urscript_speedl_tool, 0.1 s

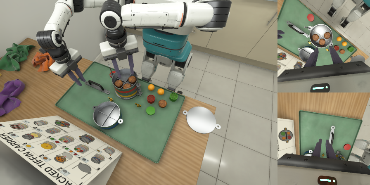R -344 557 416, 0 100 0, 48 0 88, 18. L -95 476 394, 0 100 0, 96 0 29, 48. Base. Camera 679, -6 85 52, 100 7 0

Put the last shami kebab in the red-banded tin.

speedl(in_tool([0.000, 0.000, 0.000, 0.00, 0.00, 0.00]), a=5) # right
rq_move(218) # right
speedl(in_tool([-0.126, 0.151, 0.062, 0.00, 0.00, 0.00]), a=5) # left
rq_move(151) # left
set_base([0.000, 0.000, 0.00])
